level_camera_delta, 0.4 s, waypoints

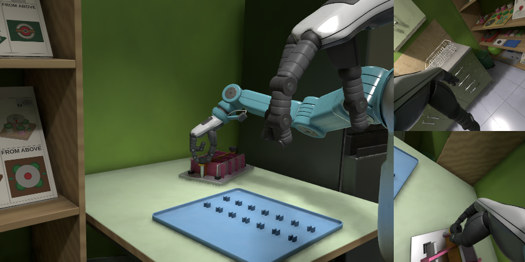R 26 326 1283, 0 100 0, -98 0 -19, 12, tips 13 27 125, 17 64 126, 7 43 72. L 120 63 393, 1 100 0, 84 -1 55, 96, tips 15 12 123, 21 -106 124, 4 -106 125. Base. Camera 400, 1 18 98, 100 -3 0

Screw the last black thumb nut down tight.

R500500500500500500507t501496500i501505500m500500499 L500500500 B500500500
